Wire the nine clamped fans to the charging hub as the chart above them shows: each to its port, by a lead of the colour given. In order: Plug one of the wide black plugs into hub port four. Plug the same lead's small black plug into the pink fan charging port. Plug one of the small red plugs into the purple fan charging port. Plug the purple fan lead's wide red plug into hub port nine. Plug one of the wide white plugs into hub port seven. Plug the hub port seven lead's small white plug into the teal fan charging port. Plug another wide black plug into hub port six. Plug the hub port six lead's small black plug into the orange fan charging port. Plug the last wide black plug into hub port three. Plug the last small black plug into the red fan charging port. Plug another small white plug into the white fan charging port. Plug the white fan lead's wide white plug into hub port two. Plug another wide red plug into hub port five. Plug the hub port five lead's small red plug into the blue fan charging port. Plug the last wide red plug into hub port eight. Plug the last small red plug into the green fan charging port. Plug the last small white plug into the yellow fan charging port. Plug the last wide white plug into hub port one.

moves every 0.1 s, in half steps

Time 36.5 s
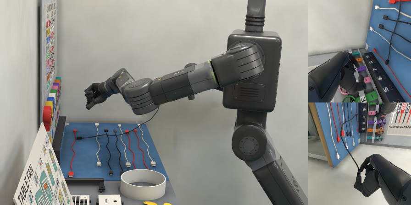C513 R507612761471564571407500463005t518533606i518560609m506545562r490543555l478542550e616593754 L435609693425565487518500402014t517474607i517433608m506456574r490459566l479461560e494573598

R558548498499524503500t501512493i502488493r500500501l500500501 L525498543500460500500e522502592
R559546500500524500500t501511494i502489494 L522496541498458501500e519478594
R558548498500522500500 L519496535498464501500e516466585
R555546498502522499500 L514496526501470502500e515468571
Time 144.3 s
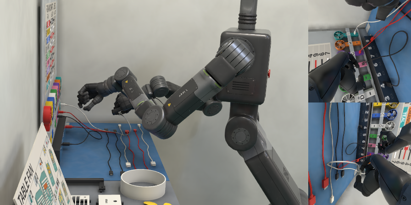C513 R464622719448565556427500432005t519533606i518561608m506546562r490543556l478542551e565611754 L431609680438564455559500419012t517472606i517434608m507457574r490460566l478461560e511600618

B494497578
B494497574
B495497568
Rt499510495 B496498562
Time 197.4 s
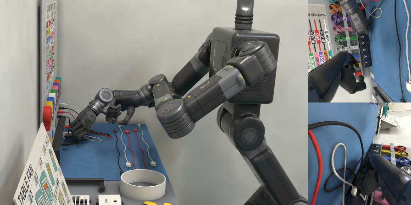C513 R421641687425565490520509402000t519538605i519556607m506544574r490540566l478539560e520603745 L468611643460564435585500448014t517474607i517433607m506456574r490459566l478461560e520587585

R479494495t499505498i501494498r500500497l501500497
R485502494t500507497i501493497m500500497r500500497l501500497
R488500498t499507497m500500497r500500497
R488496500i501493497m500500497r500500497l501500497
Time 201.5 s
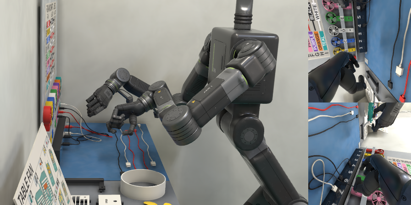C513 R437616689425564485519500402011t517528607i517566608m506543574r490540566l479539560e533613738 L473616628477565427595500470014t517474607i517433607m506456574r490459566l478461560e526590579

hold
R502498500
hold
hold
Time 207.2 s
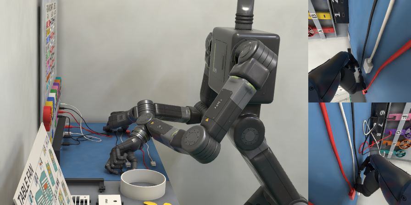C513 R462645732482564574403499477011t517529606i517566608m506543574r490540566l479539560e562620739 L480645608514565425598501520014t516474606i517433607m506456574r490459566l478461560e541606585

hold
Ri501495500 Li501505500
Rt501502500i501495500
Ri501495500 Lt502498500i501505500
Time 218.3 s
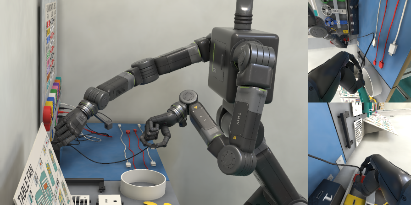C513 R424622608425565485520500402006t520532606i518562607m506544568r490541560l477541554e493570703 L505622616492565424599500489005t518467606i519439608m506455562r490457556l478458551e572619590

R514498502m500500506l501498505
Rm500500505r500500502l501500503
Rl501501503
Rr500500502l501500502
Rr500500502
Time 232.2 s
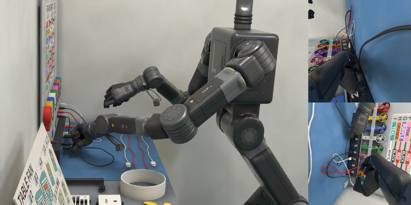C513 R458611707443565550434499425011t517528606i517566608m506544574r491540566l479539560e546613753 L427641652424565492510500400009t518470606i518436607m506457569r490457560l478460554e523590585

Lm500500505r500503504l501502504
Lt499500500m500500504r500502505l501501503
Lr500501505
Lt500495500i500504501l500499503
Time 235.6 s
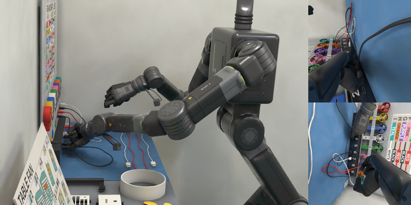C513 R458611707443564551434500425011t517528606i517566608m506544574r491540566l479539560e545613753 L425640652424565493509500400000t520461604i519443606m507457567r491460559l478459553e521588585

L503496496t497512502i498488502m499500507r499498505
R500498498 L512492500t497512503i498490502r499499504
L523484503t500505501i499493501m500500502l500500502
L535470506i500499500r500500502
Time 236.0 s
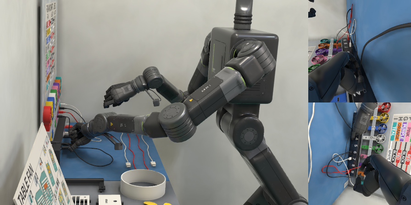C513 R457611707443564551434500425011t517528606i517566608m506544574r491540566l479539560e545613753 L427639652424565493510500400016t517475607i517430608m506457574r490459565l478460557e523589584

L541454505t500499500i500502500r500500501l500500502
L547436506t500499500r500501501
L551424505e515494464
L549412506e509488464
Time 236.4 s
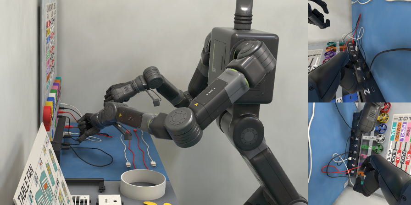C513 R458611707443564551434500425011t517528606i517566608m506544574r491540566l479539560e545613753 L435628653424564492510500400015t517474606i517432608m506456574r490460566l478460558e527591578

L547410506l501501501
L537426505
L527448503
L514474500
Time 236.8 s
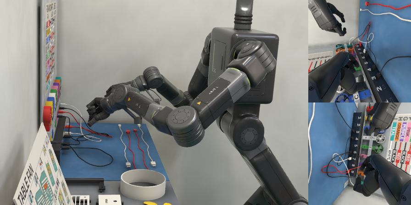C513 R458611707443564551434500425011t517528606i517566608m506544574r491540566l479539560e545613753 L443614654424564492510500400014t517474606i517432608m506456574r490460566l479461559e528589573

L506490501
hold
hold
hold
B499500500
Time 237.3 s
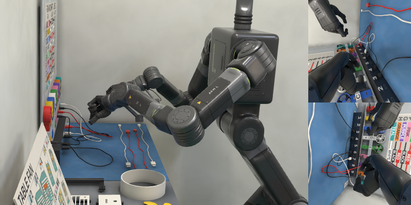C513 R458611707443564551434500425011t517528606i517566608m506544574r491540566l479539560e545613753 L443613654424565492510500400014t517474606i517432608m506456574r490460566l479461559e528588573

B490500500
B476500500
B464500500
L514490500 B462500500
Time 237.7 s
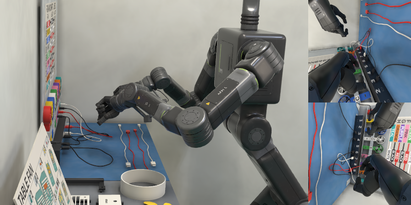C513 R468611708443564551434500425011t517528606i517566608m506544574r491540566l479539560e554613754 L454613656424565493510500400014t517474606i517432608m506456574r490460566l479461559e537589574

B471500500
B487500500
hold
hold
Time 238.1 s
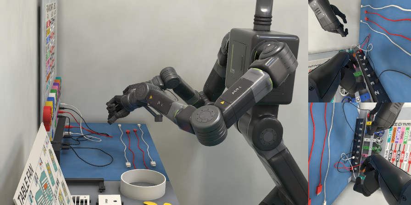C513 R473611709443564551434500425011t517528606i517566608m506544574r491540566l479539560e561613755 L459613656424564492510500400014t517474606i517432608m506456574r490460566l479461559e544588576

hold
hold
hold
hold
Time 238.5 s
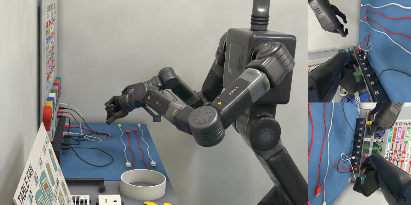C513 R473611709443564551434500425011t517528606i517566608m506544574r491540566l479539560e561613755 L459613656424564492510500400014t517474606i517432608m506456574r490460566l479461559e544588575

hold
hold
hold
hold
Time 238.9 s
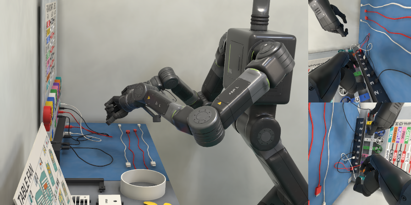C513 R473611709443564551434500425011t517528606i517566608m506544574r491540566l479539560e561613755 L459613656424565492510500400014t517474606i517432608m506456574r490460566l479461559e544588575

R498502516500508500500 L511502492500486500500
R494508535500514500500 L518506484500470500500
R492512545500518500500 L522508481500460500500
R492512545500518500500 L519506479500460502500
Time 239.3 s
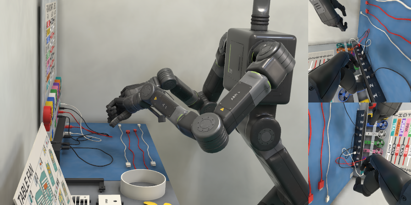C513 R472613716448564556427500432011t517528606i517566608m506544574r491540566l479539560e562613756 L462615653427565478529500404014t517474606i517432608m506456574r490460566l479461559e547594578

R490512546500518500500 L521506479500460502500
R490512546500520500500 L521506477498460500500
R490512546500520500500 L521506477498458500500
R492512543500520500500 L521506479498458500500
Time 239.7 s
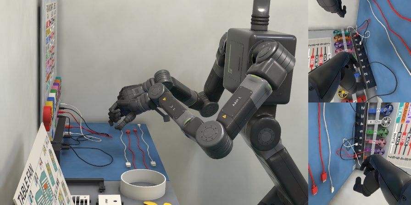C513 R470615725455565562419500441011t517528606i517566608m506544574r491540566l479539560e564613756 L466616648435564459553500415014t517474606i517432608m506456574r490460566l479461559e552601584

R490512546502518500500 L521508479500458500500
R490512546502518500500 L521508479500460500500
R490512546500518500500 L521508479500460500500
R492510543500520502500 L519508479498460500500
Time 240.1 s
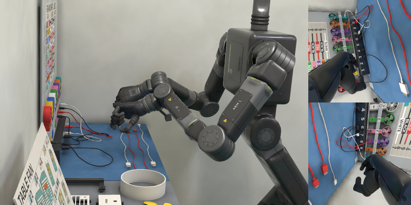C513 R468618735463565567412500452011t517528606i517566608m506544574r491540566l479539560e565613757 L471618643449565444574500433014t517474606i517432608m506456574r490460566l479461559e555606591

R492512543500520502500 L519508477498460500500
R490512544500518500500 L519508477498460500500
R490512546500518500500 L521508477500460500500
R490510546500518500500 L521508479500460500500
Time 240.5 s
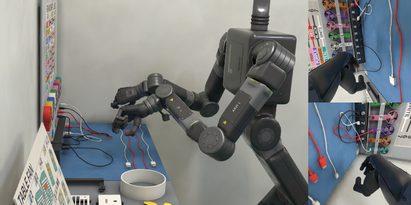C513 R467621744472565571407500464011t517528606i517566608m506544574r491540566l479539560e565614757 L475620639466565432589500455014t517474606i517432608m506456574r490460566l479461559e556609599

R491514541502518500500 L521506479500460500500
R491516538502518500500 L519508479498460500500
R493524527500518500500 L519508477498460500500
R496530519500516500500 L519510477498460500500e494500529
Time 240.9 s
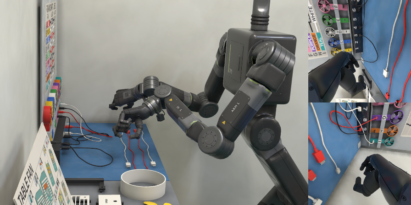C513 R465625751481565574403500475011t517528606i517566608m506544574r491540566l479539560e564614756 L480622635485564425598500480014t517474606i517432608m506456574r490460566l479461559e557611606

R499538510500514500500 L519518477500462500500
R499540508502514500500 L515530478500464500500
R501540506502514500500 L510550483500466500500
R499538506500514502500 L506564485500470500500
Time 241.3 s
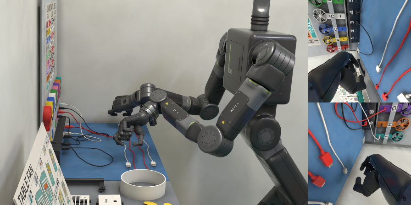C513 R465633753488564576401500485011t517528606i517566608m506544574r491540566l479539560e564616752 L483629631504564423600500505014t517474606i517432608m506456574r490460566l479461559e557611611

R500530502500510502500 L505560489500478500500e498498514
R500520502500506500500 L503544492500486500500e490492499
L501522494500492500500e487492494
R500502498500502500500
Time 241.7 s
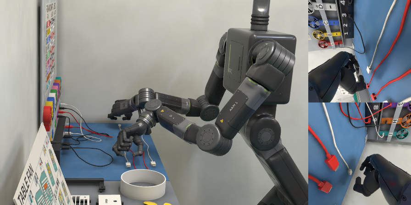C513 R465637754491564576401500489011t517528606i517566608m506544574r491540566l479539560e564616750 L484637630511564424599500514014t517474606i517432608m506456574r490460566l479461559e556611612

hold
hold
R502496500
R502506500500498500500 L499508496
R504524497500496500500 L497526494502498502500
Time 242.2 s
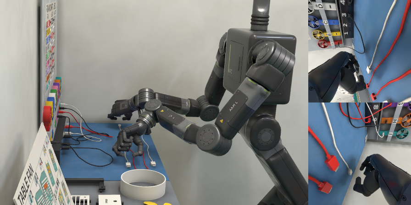C513 R465637754491564576401500489011t517528606i517566608m506544574r491540566l479539560e564616749 L484637630511564424599500514014t517474606i517432608m506456574r490460566l479461559e556611612

R504538497500496500500 L497536492
R504534497500496500500 L497530496
R502526498 L496520497
R500518498 L490512497e488492500
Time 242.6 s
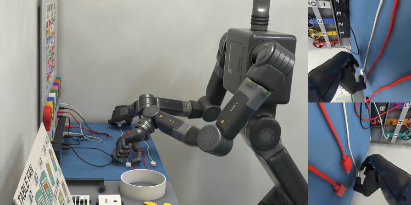C513 R466644753490564576401500486011t517528606i517566608m506544574r491540566l479539560e567617750 L483643629511565424599500515014t517474606i517432608m506456574r490460566l479461559e557611613

R500514498 L490510497e486490498
R500508498 L496514499
R502510498 L504518499
hold
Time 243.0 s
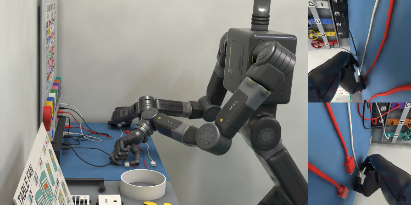C513 R465645753489564576401499486011t516528606i517566607m506544574r491540566l479539560e567617749 L482645629511565424599501515014t516473606i517432608m506456574r490460566l479461559e555610613

Rt501500501
Rt502500501 Li500502500
hold
Rt501502501i500497501 Lt502498501i501504500
Rt501504500i500495500 Lt502496501i501505500
hold
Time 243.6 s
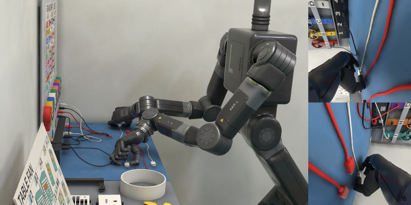C513 R465645753489564576401499486009t516530606i517565608m506544574r491540566l479539560e567617749 L482645629510565425599502515014t516472606i517431608m506456574r490460566l479461559e555610612

Ri501494500 Li501506499
Rt501502500 Li501506499
Ri501494500 Li501506499
Rt501502500i501494499 Lt501503500i501506500
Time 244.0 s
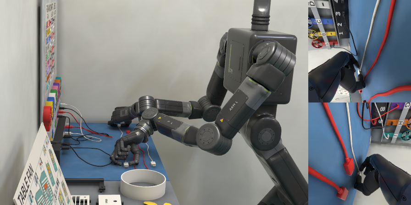C513 R465645753489564576401499486005t517533606i518563609m506544574r491540566l479539560e566617749 L482645629510565425599502515010t516470607i517434608m506456574r490460566l479461559e555610612

Rt500502500i501494499
Rt500502500i501494499 Li501506500
Rt500502500i501494499 Li501506499
Rt500502500i501494499 Li501506499
Rt500499500i501494499 Li501506499
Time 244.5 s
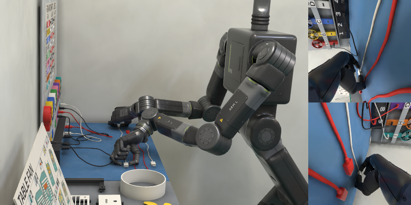C513 R465645753489564576401499486002t517535606i518561609m506544574r491540566l479539560e566617749 L481645629510565425599502515012t517473606i517436609m506456574r490460566l479461559e555610612

Rt501502498i501494497
Rt502511493i503486492m500500497r499500497l500500498 Li501506499
Rt503519488i505480486l501500497
Rt503520488i505479486m500500497r500500497 Li501506499
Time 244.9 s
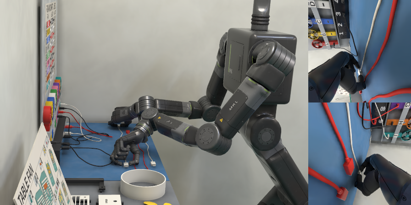C513 R465645753489564576401499486001t518536605i518560607m507544572r490540563l479539557e567617749 L481645629510565425599502515012t517473606i517436609m506456574r490460566l479461559e555610612

Rm500500497r500500497l501501497 Li501506499
Ri505478486m500500497
Rm500500497r500500497l500500498 Li501506499
Rt503520487m500500497r500500497l500500498
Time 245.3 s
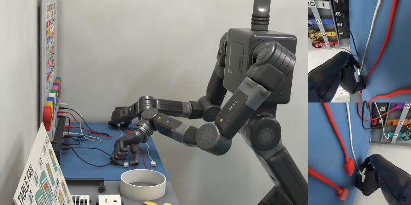C513 R465645753489564576401499486001t518537605i518560608m507544568r490540560l479539555e567617749 L481645629510565425599502515011t517473606i518437609m506456574r490460566l479461559e555610612

Li501504499
Rm500500497r500501497l500501498 Lt501491497i502509495m500500498r500499499l500500499
Lt502482493i503517490m500500497r500500497l500500497
Lt503477489i505522486m500500497l501500497
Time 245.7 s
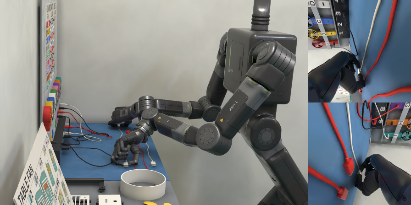C513 R465645753489564576401499486000t518537605i518561608m507544565r490541557l479540552e567617749 L481644628510565425599502515005t517469605i523441606m506456572r490460564l478461557e555610612

Rm500501498r500501499l500501499 Li502520488m500500497r500500497
Lt503479488m500500497r500500497l501499498
Lm500500497l501499498
Rr499501499l500501499 Li504521487m500500497r500500497l500500498
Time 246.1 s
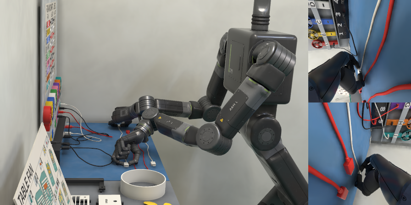C513 R465645753489564576401499486001t518537605i518561608m507545563r490542556l478541551e567617749 L482645629510565425599502515005t516468606i519440607m506456568r490460561l479460555e555610613

Lm500500497l500500498
Lm500500497r500499497l500500498
hold
Lm500499497r500499498l500499498
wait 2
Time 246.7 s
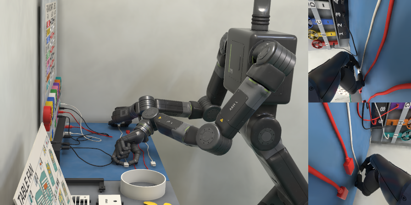C513 R465645753489564576401499486001t518537605i518561608m507545563r490542556l478542551e567617749 L482645629510565425599501515005t516468607i519440607m506455563r490459557l478459551e555610613

R504498499 L501500494r500499499l500499499
R504486499 L501486496
R504464497 L502466498
R501444492500498500500t502518488i505480486r500501500 L500444502500502500500t502481488i504520486r500499499
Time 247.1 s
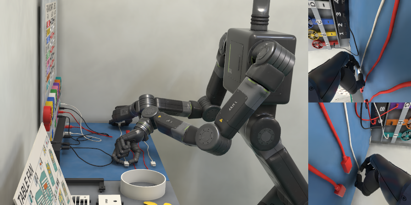C513 R466643753490564576401500486001t518536606i518560608m507545563r490542556l478542551e567617750 L482643629511565425599500515005t518468607i518440608m506455563r490458556l478458551e555610612

R504426483500490500500t501514491i503483489m500501499r500501499 L501428508500510500500t501485491i503517490m500499499
R503416473500482500500t501510494i503487492m500501498l500500499e489488526 L498416514498518500500t500490493i502513492m500499498r499499498l500499499
R501418462500472500500t500508495i501489493r500501499 L494418515498524500500t501492495i502511494r499499499
R493430448500466500500i500490494m500499500 L491430511500528500500t500492495m501500500
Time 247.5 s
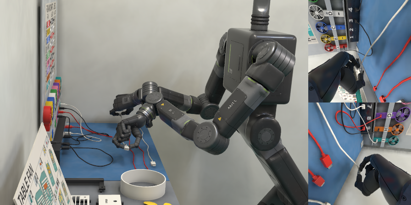C513 R465628749481565574403500476002t517536605i519559608m507546561r490543555l478542550e565615753 L481628632503565424600501504006t517468607i518440608m506454561r490457555l478457550e553608609

R485452433500462500500l501500501 L488454502500528498500l501501501
R476472424500460500500m500500501r500500501 L483474494500526500500
R471484417500458500500 L480488486500526500500
R471490419500460500500t502510495i501489493 L480494484500524500500e499494458
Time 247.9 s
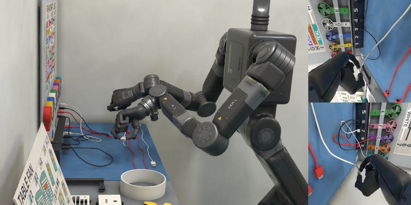C513 R461621735463564567413500451001t517536605i519559608m507545562r490544556l478542551e561613755 L477621631489564424599500486005t517468607i520440608m507454562r490457555l478458550e552607603

R471490417500460500500t502512494i502487492 L480494484500524500500
R471490417500458500500t503515492i503485490 L480494486500524500500
R469488417498458500500t502517490i501483488 L480492486502526500500
R469490419498458500500t503519488i500482487 L482494484500526500500
